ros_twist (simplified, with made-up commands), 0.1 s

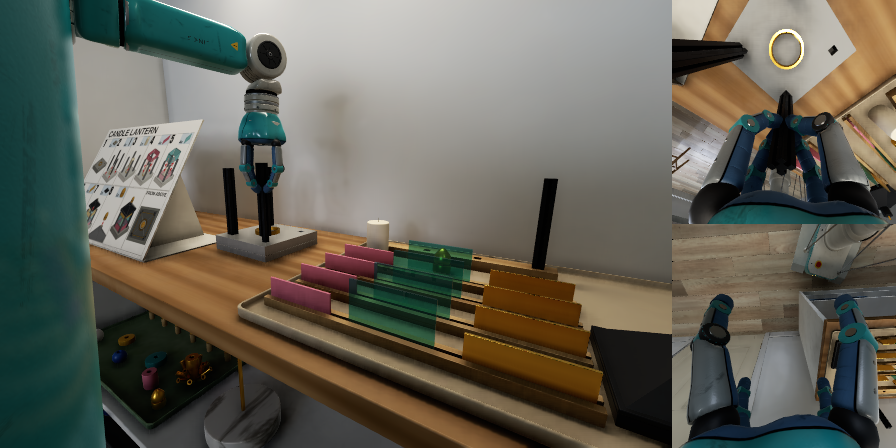R 354 -246 1051, 0 0 -100, 50 86 0, 126, tips 0 -73 123, 72 0 123, 0 72 123, -72 0 123. L 377 588 936, -5 0 -100, 96 27 -4, 8, tips 0 11 121, 11 0 122, 0 -11 122, -11 0 122. Base. Head 51 12. Camera 136 73 986, 61 76 -21, 78 -63 0

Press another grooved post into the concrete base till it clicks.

right_twist: {linear: {x: 0.000, y: 0.000, z: 0.000}, angular: {x: 0.00, y: 0.00, z: 0.00}}
right_gripper: {position: 0.126}
right_thumb: {thumb_x: 0.000, thumb_y: 0.000, thumb_z: 0.000}
right_index: {index_x: 0.000, index_y: 0.000, index_z: 0.000}
right_middle: {middle_x: 0.000, middle_y: 0.000, middle_z: 0.000}
right_ring: {ring_x: 0.000, ring_y: 0.000, ring_z: 0.000}
left_twist: {linear: {x: -0.002, y: -0.003, z: -0.004}, angular: {x: 0.00, y: 0.00, z: 0.00}}
left_gripper: {position: 0.000}
left_thumb: {thumb_x: 0.000, thumb_y: 0.000, thumb_z: 0.000}
left_index: {index_x: 0.000, index_y: 0.000, index_z: 0.000}
left_middle: {middle_x: 0.000, middle_y: 0.000, middle_z: 0.000}
left_ring: {ring_x: 0.000, ring_y: 0.000, ring_z: 0.000}
cmd_vel: {linear: {x: 0.000, y: 0.000}, angular: {z: 0.00}}
head: {pan: 0.00, tilt: 0.00}
